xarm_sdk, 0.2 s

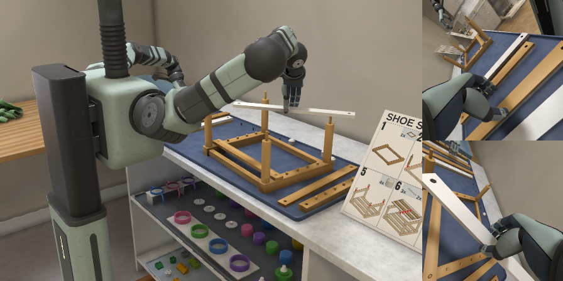R 484 -220 236, -4 5 -100, 81 58 0, 25, tips 13 20 104, 18 57 105, 3 58 105, -11 58 102. L 525 430 68, -4 -1 -100, 1 100 -1, 41, tips 13 -12 104, 18 -66 105, 3 -66 105, -11 -67 102. Base. Camera -428 -1072 634, 55 75 -38, 80 -60 -2
right.set_servo_cartesian([483.8, -220.2, 235.9, -179.8, -3.5, 125.6])
right.set_gripper_position(265)
right.move_thumb(12.7, 20.0, 104.4)
right.move_index(17.7, 57.4, 105.2)
right.move_middle(3.3, 58.0, 105.0)
right.move_ring(-10.7, 58.1, 101.9)
left.set_servo_cartesian([525.1, 429.9, 67.6, -179.6, -2.4, 179.4])
left.set_gripper_position(437)
left.move_thumb(12.7, -12.0, 104.5)
left.move_index(18.0, -66.0, 105.2)
left.move_middle(2.9, -66.1, 105.3)
left.move_ring(-10.7, -66.8, 102.3)
base.move(0.0, 0.0, 0.0)

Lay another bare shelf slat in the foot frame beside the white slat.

right.set_servo_cartesian([478.6, -172.5, 235.6, -179.8, -3.4, 116.1])
right.set_gripper_position(107)
right.move_thumb(13.8, 37.3, 100.0)
right.move_index(17.3, 47.0, 102.2)
right.move_middle(3.4, 53.9, 103.7)
right.move_ring(-10.5, 55.5, 101.3)
left.set_servo_cartesian([525.0, 429.8, 67.7, -179.5, -2.4, 179.4])
left.set_gripper_position(435)
left.move_thumb(12.9, -12.4, 104.5)
left.move_index(18.0, -66.1, 105.2)
left.move_middle(2.9, -66.2, 105.3)
left.move_ring(-10.6, -67.0, 102.3)
